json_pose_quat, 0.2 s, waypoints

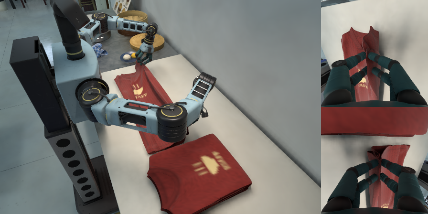R 430 -251 879, -34 1 -94, -94 0 34, 1, tips 18 2 127, 19 19 129, -19 18 129, -19 1 125. L 430 327 879, -34 0 -94, 94 0 -34, 1, tips 18 -6 127, 19 -23 130, -19 -16 128, -19 1 125. Base. Camera 63 -820 1595, 29 68 -68, 92 -40 -1
{"right": {"position": [0.430, -0.251, 0.879], "rotation": [0.120, 0.695, -0.698, -0.124], "gripper": 0.001, "thumb": [0.018, 0.002, 0.127], "index": [0.019, 0.019, 0.129], "middle": [-0.019, 0.018, 0.129], "ring": [-0.019, 0.001, 0.125]}, "left": {"position": [0.430, 0.327, 0.879], "rotation": [0.120, -0.697, -0.696, 0.122], "gripper": 0.001, "thumb": [0.018, -0.006, 0.127], "index": [0.019, -0.023, 0.130], "middle": [-0.019, -0.016, 0.128], "ring": [-0.019, 0.001, 0.125]}, "base": [0.000, 0.000, 0.000]}

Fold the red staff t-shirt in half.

{"right": {"position": [0.457, -0.251, 0.855], "rotation": [0.149, 0.690, -0.693, -0.151], "gripper": 0.000, "thumb": [0.018, 0.024, 0.111], "index": [0.019, -0.019, 0.106], "middle": [-0.019, -0.017, 0.107], "ring": [-0.019, 0.028, 0.103]}, "left": {"position": [0.458, 0.327, 0.855], "rotation": [0.150, -0.691, -0.691, 0.148], "gripper": 0.000, "thumb": [0.018, -0.026, 0.111], "index": [0.019, 0.018, 0.106], "middle": [-0.019, 0.015, 0.109], "ring": [-0.019, -0.024, 0.105]}}
